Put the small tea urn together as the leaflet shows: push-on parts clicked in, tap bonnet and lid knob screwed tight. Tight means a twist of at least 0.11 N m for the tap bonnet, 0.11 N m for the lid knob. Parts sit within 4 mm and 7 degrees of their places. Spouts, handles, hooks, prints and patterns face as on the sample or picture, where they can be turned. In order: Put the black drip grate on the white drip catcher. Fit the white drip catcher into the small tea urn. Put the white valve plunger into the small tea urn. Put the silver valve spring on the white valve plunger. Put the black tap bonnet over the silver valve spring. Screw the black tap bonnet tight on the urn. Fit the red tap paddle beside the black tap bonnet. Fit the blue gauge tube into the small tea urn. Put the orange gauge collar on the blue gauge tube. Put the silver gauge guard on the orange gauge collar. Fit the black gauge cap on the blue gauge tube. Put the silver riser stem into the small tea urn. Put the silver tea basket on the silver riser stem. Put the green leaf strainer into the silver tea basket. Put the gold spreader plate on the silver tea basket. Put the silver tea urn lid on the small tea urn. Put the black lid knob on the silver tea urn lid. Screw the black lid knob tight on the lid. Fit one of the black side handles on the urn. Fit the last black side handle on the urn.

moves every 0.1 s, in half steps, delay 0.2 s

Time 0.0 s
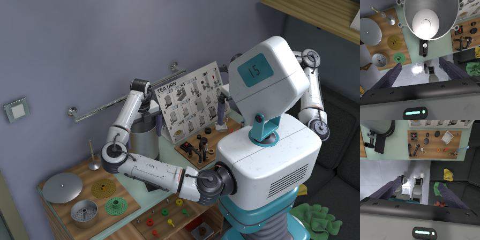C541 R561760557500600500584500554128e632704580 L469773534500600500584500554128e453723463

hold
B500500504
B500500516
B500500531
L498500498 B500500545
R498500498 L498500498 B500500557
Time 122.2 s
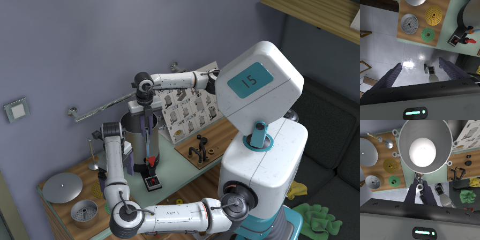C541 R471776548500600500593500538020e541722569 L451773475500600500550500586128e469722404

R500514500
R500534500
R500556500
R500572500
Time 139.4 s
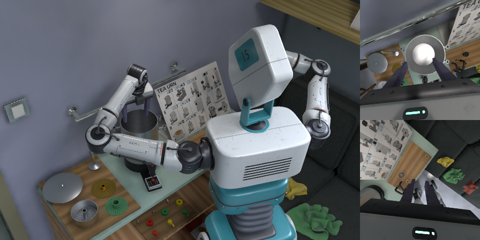C541 R579766601500600501593500462033e646717581 L454769565489597521588499547076e436726488

R599516445 L394526455513482512500
R588526452 L394536463515482512500
R560530467498500500500 L398550474515482512500
R530528481 L407564483513484510500
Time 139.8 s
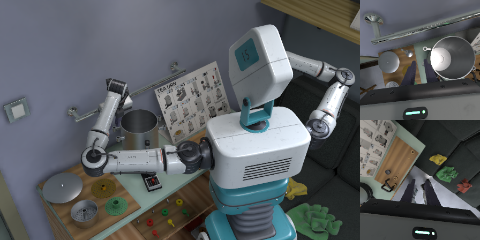C541 R601769589500600501593501462033e669721573 L431774555480594529582500558027e435733467

R511518493 L424576499507492507500
L442578511
L466560516
L484538514
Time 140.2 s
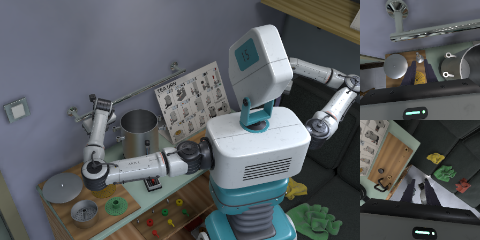C541 R607774585500600500593501462033e678725567 L412789553472590533576500565027e437736456

L497518508
L500506504
hold
hold
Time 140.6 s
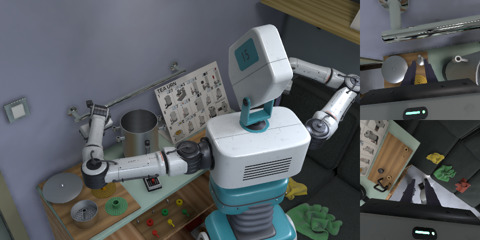C541 R607774585500600500593500462033e678725567 L409796555472590533576500565027e437736458

L502500500
hold
hold
hold
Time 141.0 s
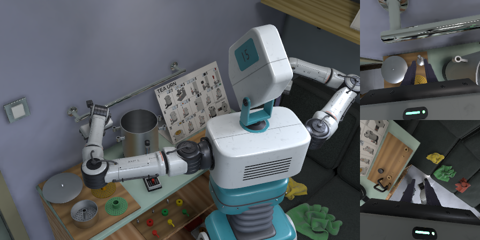C541 R607774585500600500593500462033e678725567 L409796555472590533576500565027e437736458

L498510504500498500500
L495524507
L488540513
L484550518
